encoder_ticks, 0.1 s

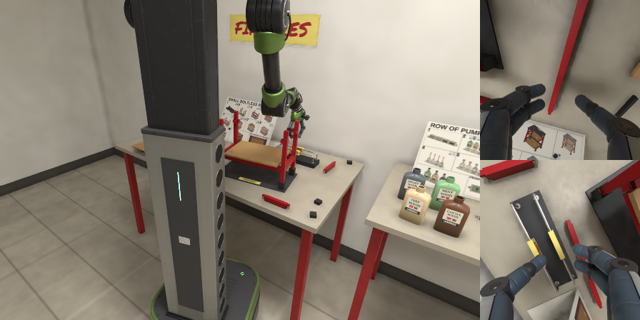R joints 3 21 69 -25 -65 -143, 620 -297 902, -15 -3 -99, -80 59 10, 36, tips 0 -27 146, 12 26 146, -12 26 146. L joints -7 2 87 -34 -78 -84, 528 215 864, 20 -14 -97, 16 98 -10, 40, tips 0 29 146, 12 -28 146, -12 -28 146. Torso joints 761. Base. Camera -900 -442 1477, 86 27 -44, 30 -95 1
2082,2292,2829,1762,1307,416,36,0,-27,146,12,26,146,-12,26,146,1973,2070,3043,1657,1156,1097,40,0,29,146,12,-28,146,-12,-28,146,761,0,0,2048

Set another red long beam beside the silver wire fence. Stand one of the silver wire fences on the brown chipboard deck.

2063,2266,2806,1760,1424,296,36,0,-27,146,12,26,147,-12,26,146,1954,2060,3005,1622,1232,1066,40,0,30,146,12,-28,147,-12,-28,147,761,0,0,2048
